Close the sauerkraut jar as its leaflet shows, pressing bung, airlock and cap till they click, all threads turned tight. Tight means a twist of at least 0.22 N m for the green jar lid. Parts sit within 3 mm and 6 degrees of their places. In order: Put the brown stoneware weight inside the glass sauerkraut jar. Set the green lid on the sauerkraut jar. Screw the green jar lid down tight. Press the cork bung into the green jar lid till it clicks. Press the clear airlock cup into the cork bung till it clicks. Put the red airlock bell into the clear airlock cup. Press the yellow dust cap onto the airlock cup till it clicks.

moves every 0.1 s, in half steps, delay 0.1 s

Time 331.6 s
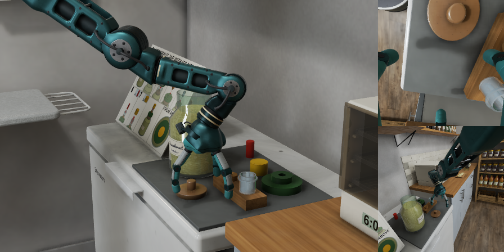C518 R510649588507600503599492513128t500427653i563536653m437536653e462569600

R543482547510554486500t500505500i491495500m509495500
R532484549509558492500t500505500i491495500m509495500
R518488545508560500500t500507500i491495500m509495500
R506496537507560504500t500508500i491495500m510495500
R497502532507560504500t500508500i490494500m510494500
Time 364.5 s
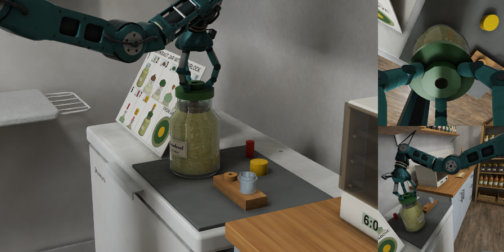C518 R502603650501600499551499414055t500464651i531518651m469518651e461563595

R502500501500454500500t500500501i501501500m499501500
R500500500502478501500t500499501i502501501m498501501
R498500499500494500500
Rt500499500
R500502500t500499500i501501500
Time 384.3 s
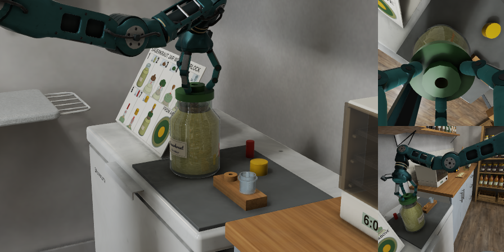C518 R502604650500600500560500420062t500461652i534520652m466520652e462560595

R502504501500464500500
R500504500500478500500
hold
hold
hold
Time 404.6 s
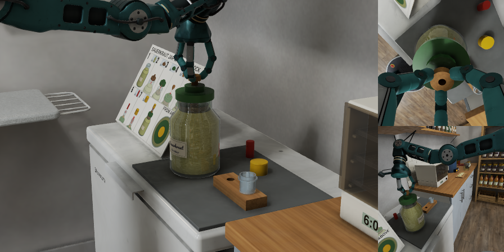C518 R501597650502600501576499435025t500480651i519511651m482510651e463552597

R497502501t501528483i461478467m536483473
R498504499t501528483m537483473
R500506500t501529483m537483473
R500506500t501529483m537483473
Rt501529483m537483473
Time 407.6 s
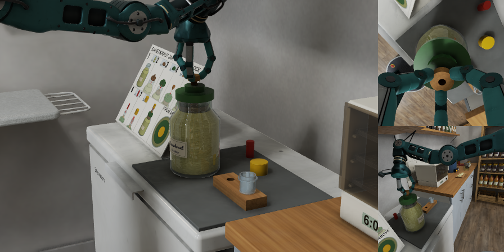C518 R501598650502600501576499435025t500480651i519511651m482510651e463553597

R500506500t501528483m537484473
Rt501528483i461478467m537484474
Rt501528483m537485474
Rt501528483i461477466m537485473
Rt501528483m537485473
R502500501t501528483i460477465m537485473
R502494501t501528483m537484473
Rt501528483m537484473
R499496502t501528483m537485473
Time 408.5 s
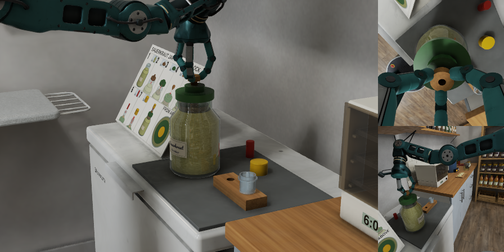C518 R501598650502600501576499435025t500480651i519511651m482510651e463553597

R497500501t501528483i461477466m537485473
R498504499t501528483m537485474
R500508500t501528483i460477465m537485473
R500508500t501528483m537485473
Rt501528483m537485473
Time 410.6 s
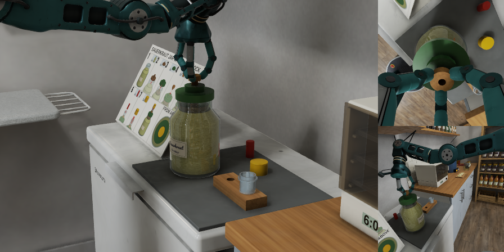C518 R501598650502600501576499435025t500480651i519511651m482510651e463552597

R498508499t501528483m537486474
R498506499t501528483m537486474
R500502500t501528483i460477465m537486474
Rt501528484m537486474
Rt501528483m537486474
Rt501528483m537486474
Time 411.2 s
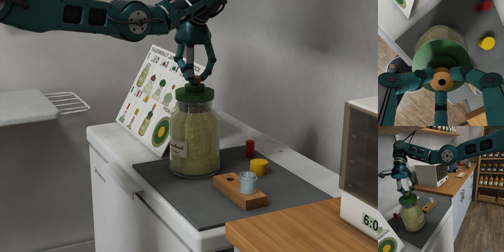C518 R501599650502600501576499435025t500480651i519511651m482510651e463553597

R500504500t501528483i461478466m537486474
R500510500t501528484m537486475
R500512500t501528483i460477465m537486474
R500510500t501528484m537486474
R500506500500510500500t501528484i461478466m537486475
R500504500500522500500t501527483m537486474
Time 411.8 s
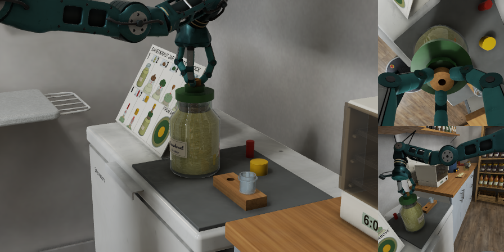C518 R501601650502600501576499435025t500480651i519511651m482510651e463554596

R500504500500536500500t501527484m537486475
R499504502500550500500t501527484i460477466m537486475
R499504502498556499500t501528483i459477463m537486473
R499504502500554500500t501528483m538486473
R499504502500534500500t501528484i460477465m537486474
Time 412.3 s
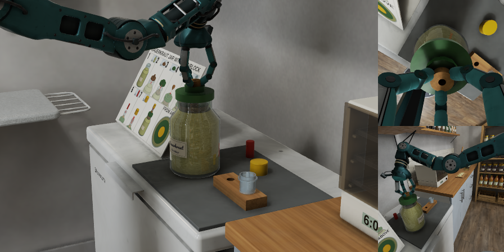C518 R501601650502600500548499412025t500480651i519511651m482510651e460564595

Rt501528483m538486473
Rt501528483m538486473
Rt501528484m537486474
R499504502500506500500t501528484m537486474
R499506502500530500500t501528484m537486474
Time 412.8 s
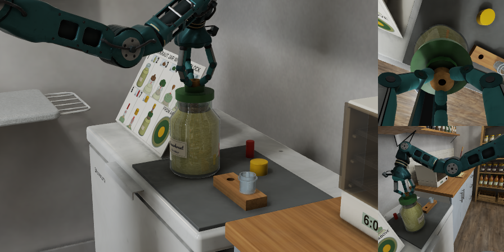C518 R501601650502600500535499406025t500480651i519511651m482510651e459567594

R499506502498554499500t501527484i461478466m537486474
R499506502498566499500t501527484m537486474
R499506502500564500500t501527484m537486475
R500506500500542500500t501527484m537486474
Rt501528484i460477465m537486474
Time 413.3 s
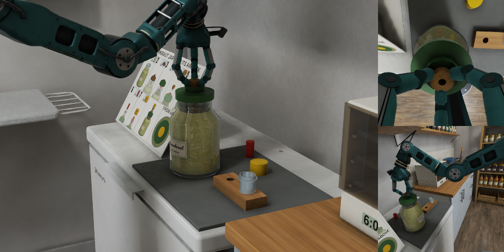C518 R501601650502600499491499400025t500480651i519511651m482510651e455574594

Rt501528484i460477464m537486474
Rt501528484i460477465m537486474
Rt501521488i468482476m530489482
R498502499t500508497i488493495m511496496
R498498499t500499500i500500501m500500501
R500496500t500499500i501500500m499501500
R500494500t500499499i501501499m499501499
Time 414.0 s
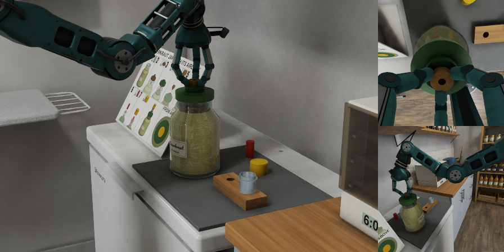C518 R501601650502600499484499401027t500479651i520512652m482511651e454574594

R500490500t500499499i501501499m499501499
R501484498t500494500i504502500m495503500
R510472489500502500500t500486501i511506500m488507501
R521464473502504501500
R538472453504506499500t500491501i508504501
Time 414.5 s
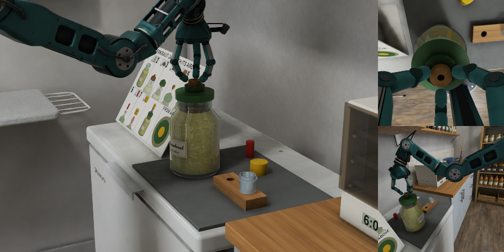C518 R502597649502600499483499401040t500472651i525514652m476514651e455573595

R548492436504508501500
R551516426502508501500
R550536424500506500500t500499500
R547548425499506502500
R544554428
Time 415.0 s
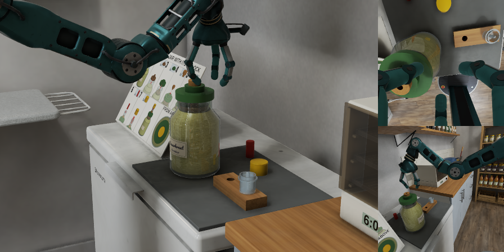C518 R514597632502600501477502403058t500463652i533519653m468518652e462575584

R542558429500504500500m499500500
R538562428498506499500
R537564430
R537564432499504502500
R534568435499506502500
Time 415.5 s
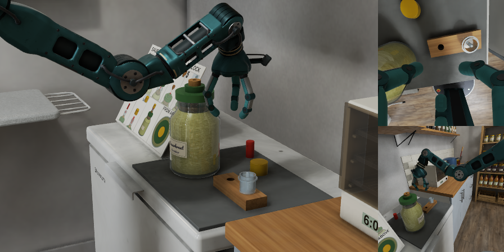C518 R525613613501600500473501404059t500462652i533519653m467519652e464581572

R532570439498506499500
R527572448498504499500
R520568458500504500500
R513552473501504498500
R506532487
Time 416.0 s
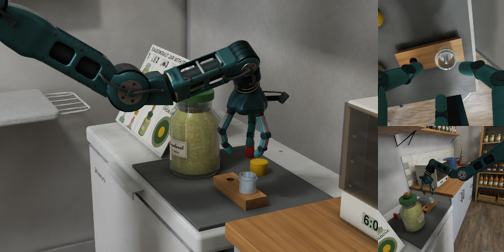C518 R533632597499600500468500405059t500462652i533519653m467519652e465584563

R503514497
R500504500
hold
hold
R499512502
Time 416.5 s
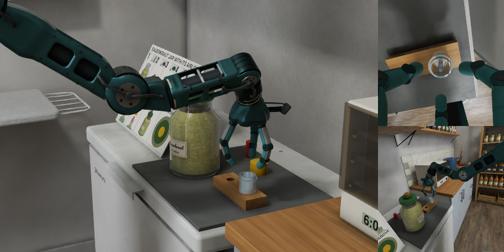C518 R534637596500600500467500405059t500462652i533519653m467519652e464585562

R499524502
R499536502
R499544502
R500546500
R500542500
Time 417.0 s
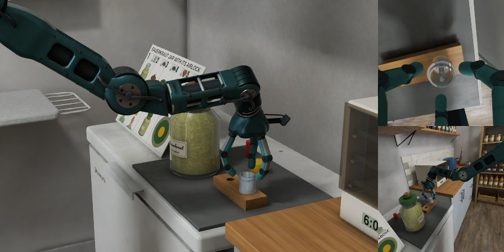C518 R534645596500600500467500405059t500462652i533519653m467519652e464585562

R500532500
R500522500500500500500
hold
R500502500
hold
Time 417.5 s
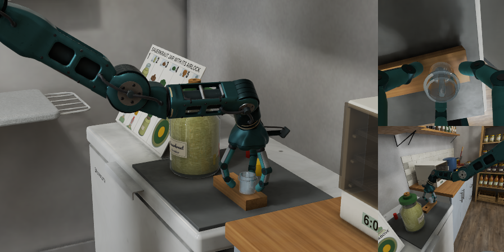C518 R534652596500600500467500405059t500462652i533519653m467519652e465584562

hold
Rt500502500i497498499m502499500
Rt500508500i492496499m507496500
Rt500511500i489494500m510494500
Rt500508500i494497500m507496500
Rt500506498i492495497m508495497
Rt500516494i480489490m520489491
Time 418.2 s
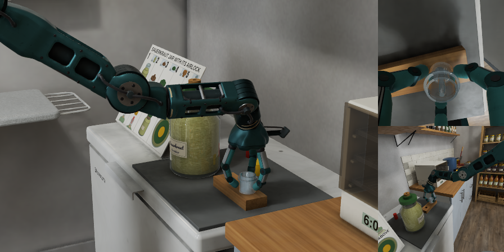C518 R534652596500600500467500405040t500472652i524514652m475514652e465584562

Rt500524489i470483482m529483483
Rt500525488i470482481m530482481
R500498500i470483482m530483482
R500492500
R500484500
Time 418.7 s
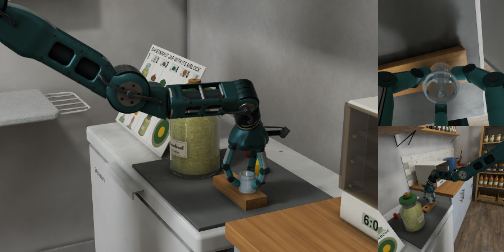C518 R534652596500600500467500405033t500475651i521512651m478513651e465584562

R499466502
R496446505
R491428516
R485418527499500502500
R476414541
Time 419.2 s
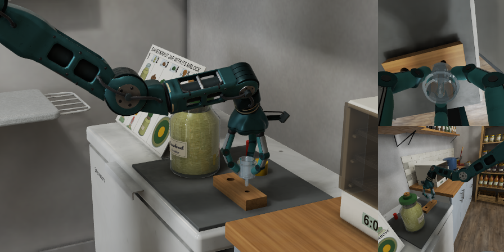C518 R533640598500600500467500405033t500475651i521512651m478513651e463586563

R471412551
R467416557
R466418560499500502500
R465420562
R463420564
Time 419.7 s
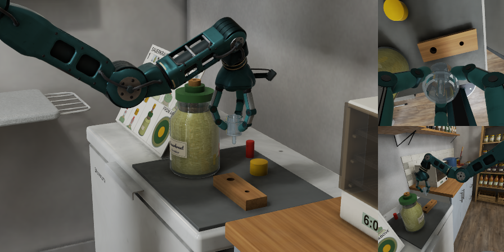C518 R525617611500600500467499405033t500475651i521512651m478513651e463583571

R463422564
R460424565
R459424567
R459426569
R456430570
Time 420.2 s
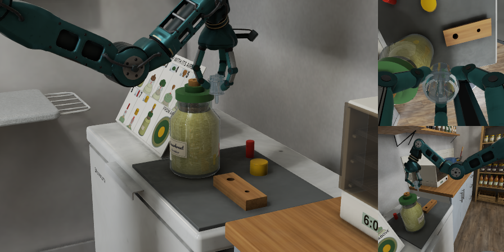C518 R515596629499600499467499405033t500475651i521512651m478513651e462574584

R454440571
R457460568
R462482559
R474502540503500499500
R487510521
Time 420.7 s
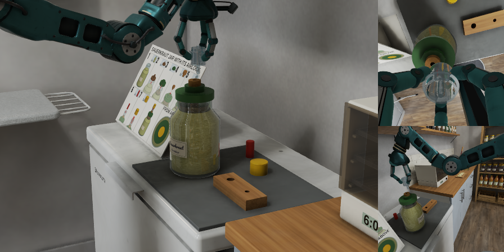C518 R503583647499600499467499405033t500475651i521512651m478513651e459565596

R496510507
hold
hold
hold
R501506498
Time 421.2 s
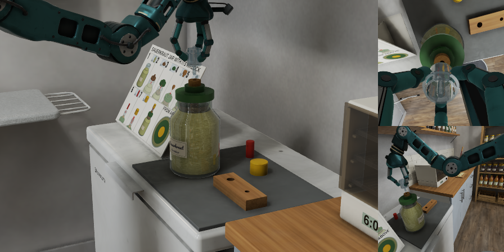C518 R502584650500600500467500405033t500475651i521512651m478513651e457566598

R501514496503500499500
R501520496
R501522496
R501518498
R498514499
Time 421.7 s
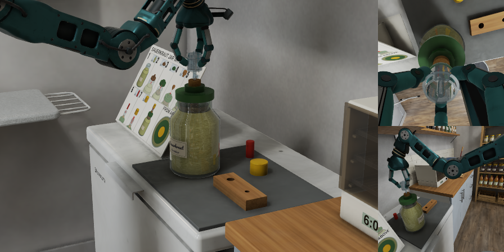C518 R502588650500600501467501405033t500475651i521512651m478513651e456569596

R499508502
R500502500
hold
hold
R500510500t500528485i466480477m534480477
R500520500t500532480i461478470m538478470
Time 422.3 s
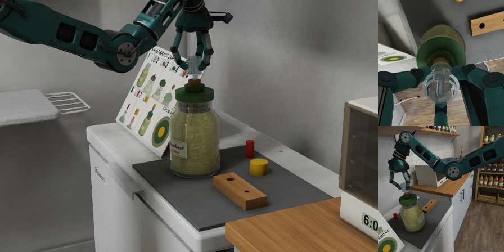C518 R502590650500600501467501405033t500475651i521512651m478513651e456571596

R500524500t500533480i461477469m539477469
R500524500
R500524500
R500530500
R500540500
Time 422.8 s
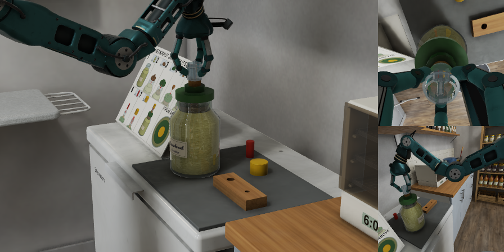C518 R502594650501600502467502406032t500476651i521512651m479512650e455573595

R500546500
R500548500
R500542500
R500526500
R502510501
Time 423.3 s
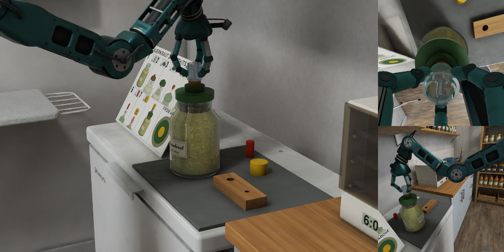C518 R502595650502600504467504406032t500476650i521512650m479512650e454574595

R500508500
R500508500
hold
hold
R500502500t500518492i477487488m522487488
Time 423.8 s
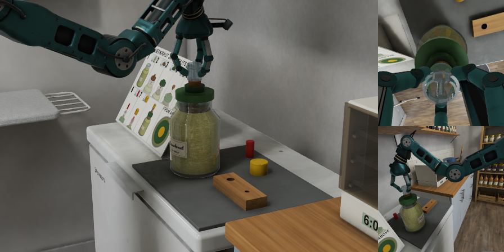C518 R502595650501600502467502405032t500476650i521512650m479512650e455573595

R500498500t500499500i499500500m501500500
R500496500i501500500m499500500
R500494500t500499500
R500488500t500499500i501500500m499500500
R500480500t500498500i501501500m499501500
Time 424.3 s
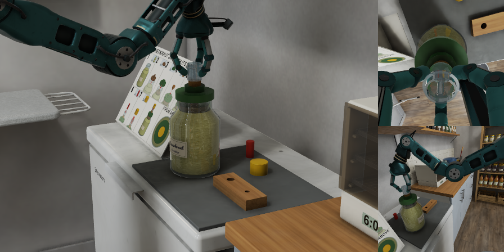C518 R502594650500600501467501405037t500473651i523513651m476514651e455573595

R499462502501498498500t500491500i508505500m493504500
R498444506503492497500t500489500i510506500m491505500
R493436521507480490500i509505500m492505500
R488452536509468484500t500497501i504502501m496502501
R485474558512458481500i500500501
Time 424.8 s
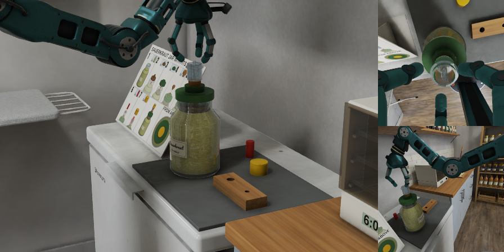C518 R501583652504600504474505403059t500462651i533519652m468519651e456567597

R487494572515454480500m501499501
R491502560514462483500
R493504540510476489500
R496502520506488494500
hold
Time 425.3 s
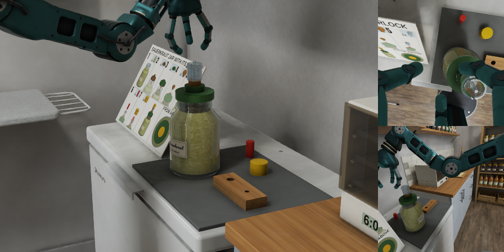C518 R499580667516597518510517402059t500462652i533519653m467519653e454565601

hold
hold
B501500500
B509500499
B522500497
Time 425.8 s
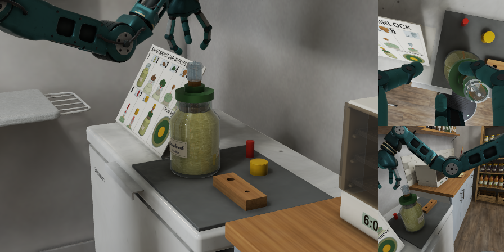C518 R499580668517597520512518402059t500462652i533519653m467519653e454566601

B537500494
B549500492
B556500492
B557499492
B551499492
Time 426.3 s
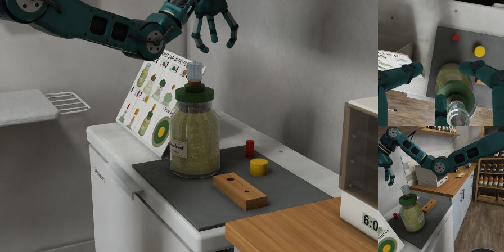C518 R521580672517597519510518402059t500462652i533519653m467519653e475566605

B541500494
B528500498
B513500498
hold
hold
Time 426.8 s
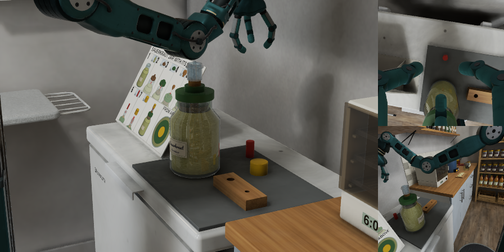C518 R543581674517597519508518402059t500462652i533519653m467519653e495566609

hold
hold
hold
R504518501t500502500i498499500m502499500
R500534500t500505500i495497500m505497500
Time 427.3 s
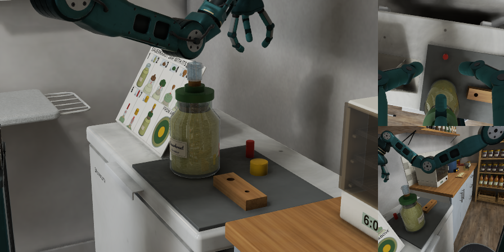C518 R542580674517597519508518402059t500462652i533519653m467519653e494566609

R498560499
R498580499t500505500i495497500m505497500
R500598500t500505500i496498500m504498500
R502602501500498500500t500504499i495497498m506497498
R502604501t500515495i481489492m519489492
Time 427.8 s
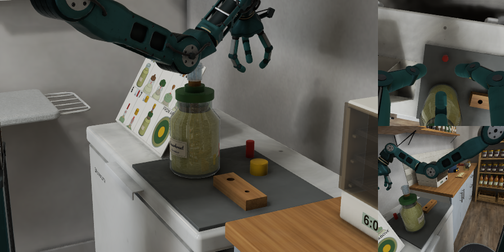C518 R542598674517597519508518402046t500469652i527516653m473516653e491575606

R501602498t500503500i496498499m504498499
R499604498t500510497i488493495m512493495
R498602499502500501500t500493503i509505504m490506504
R500596500m492505503
R500586500
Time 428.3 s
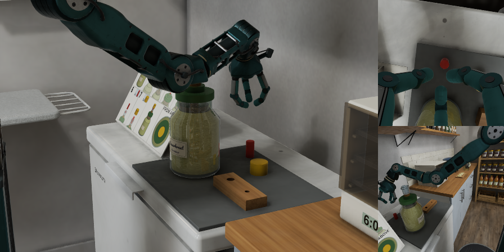C518 R542626674516597519509518402021t500479650i515509648m485509649e487585601

R500562500501502498500
R500536500
R498516499
hold
hold
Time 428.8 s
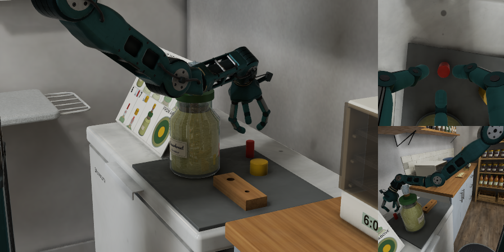C518 R542641674517597519508518402040t500471653i524514652m476514652e485587600

hold
R502510499
R502520499499500502500
R502530499
R504538501
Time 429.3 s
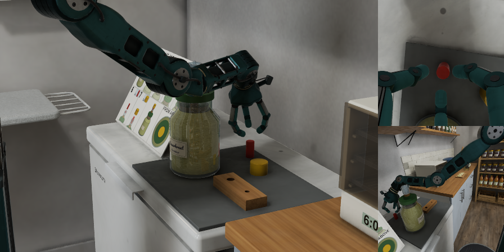C518 R542644674517597519508518402040t500471653i524514652m476514652e486586600

R502540501
R500536500
R500526500
R500516500
R501510498
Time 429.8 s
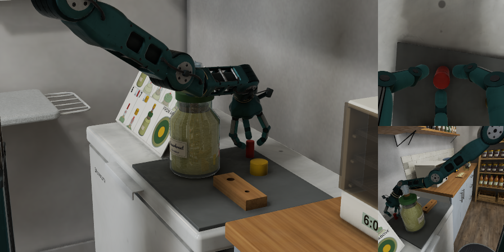C518 R543653674517597519508518402040t500471653i524514652m476514652e488583602

hold
hold
hold
Rt500506500i496498500m504498500
Rt500511500i491495500m509495500
Rt500503499i496498499m504498499
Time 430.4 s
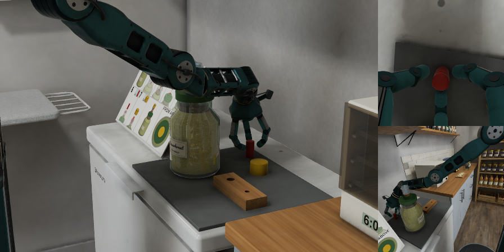C518 R543654674517597519508518402036t500474653i523513652m477513652e488583602

Rt500501500i499500500m501500500
Rt500503500i497498500m503498500
Rt500504499i497498499m503498499
Rt500507498i492496497m508496497
Rt500502500i498499500m502499500
